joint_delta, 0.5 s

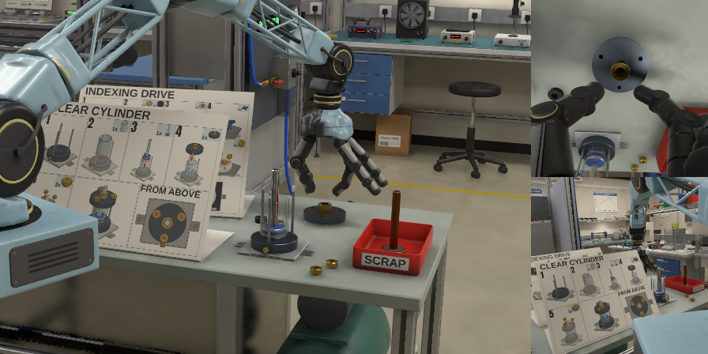R joints -14 59 -22 63 21 63 57, 921 50 85, -1 -1 -100, 42 -91 0, 38, tips 0 -32 176, 30 124 157, 0 29 178, -30 120 161. Torso joints 475. Camera -582 -1121 602, 72 65 -26, 67 -74 2

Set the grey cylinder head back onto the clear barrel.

R504519504478506497510501t500500500i500500500m500500500r500505496
